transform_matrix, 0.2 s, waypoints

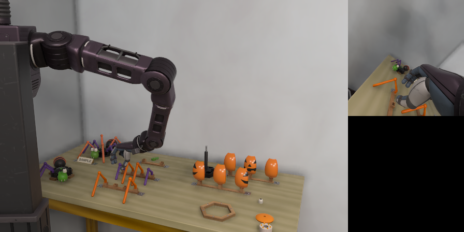R 211 -307 123, 15 34 -93, 56 74 37, 27, tips 13 19 104, 20 59 105, 5 59 105, -8 33 55, -18 32 50. Base. Camera -1008 -462 611, 97 -4 -24, -4 -100 0
matrix: -0.813 0.564 0.148 0.211 0.577 0.741 0.344 -0.307 0.084 0.365 -0.927 0.123; gripper: 0.027; thumb: 0.013 0.019 0.104; index: 0.020 0.059 0.105; middle: 0.005 0.059 0.105; ring: -0.008 0.033 0.055; little: -0.018 0.032 0.050
base: 0.000 0.000 0.000

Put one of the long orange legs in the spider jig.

matrix: -0.890 0.412 0.197 0.179 0.456 0.810 0.368 -0.362 -0.008 0.417 -0.909 0.108; thumb: 0.013 0.020 0.104
